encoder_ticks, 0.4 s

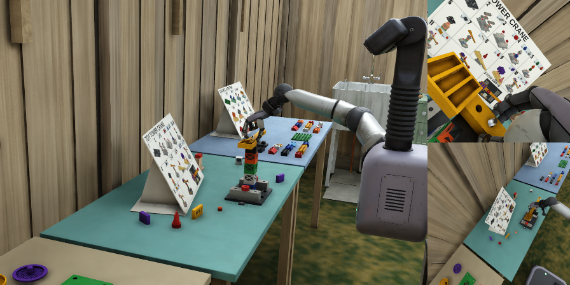R joints 130 75 59 65 -76 -64 -14, 528 -497 221, 2 0 -100, 100 1 2, 21, tips 14 22 104, 20 55 105, 6 55 105, -9 36 47. Torso joints 658. Base. Camera 111 1232 651, 30 -92 -25, -95 -32 4
3522,2902,2718,2793,1183,1325,1894,21,14,22,104,20,55,105,6,55,105,-9,36,47,658,0,0,2048

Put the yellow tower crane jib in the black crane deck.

3520,2901,2717,2792,1185,1327,1894,15,14,22,104,20,56,105,6,54,105,-9,36,47,658,0,0,2048
